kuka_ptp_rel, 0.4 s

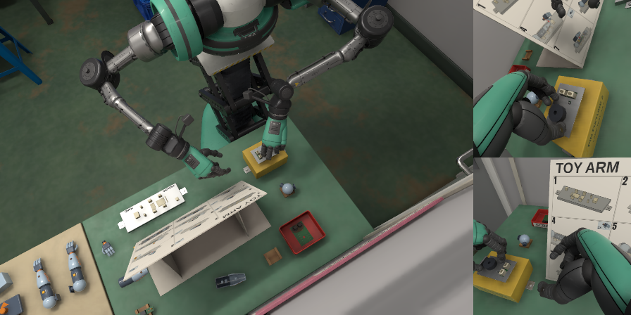R joints -33 58 33 129 88 -47 25, 404 -261 152, 1 65 -76, 100 -1 0, 26, tips 15 18 124, 15 76 125, 6 43 74, -10 40 66, -21 39 59. L joints 90 23 -100 114 44 -60 61, 411 -93 95, 1 1 -100, -74 68 0, 36, tips 16 -21 124, 24 -73 126, 6 -72 126, -10 -40 65, -22 -39 58. Torso joints 227. Base. Camera 789 -367 1070, -38 15 -91, 49 87 -6

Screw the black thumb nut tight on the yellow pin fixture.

R: GRIP(26.3)
L: PTP_REL {A1 0.60, A2 0.74, A3 1.14, A4 0.93, A5 1.29, A6 -0.54, A7 0.06}
L: GRIP(38.4)
L: SET_thumb({thumb_x -0.4, thumb_y 3.5, thumb_z 0.1})
L: SET_index({index_x -0.5, index_y -3.0, index_z 0.0})
L: SET_middle({middle_x 0.0, middle_y -3.0, middle_z 0.0})
L: SET_little({little_x 0.7, little_y 0.0, little_z 2.0})
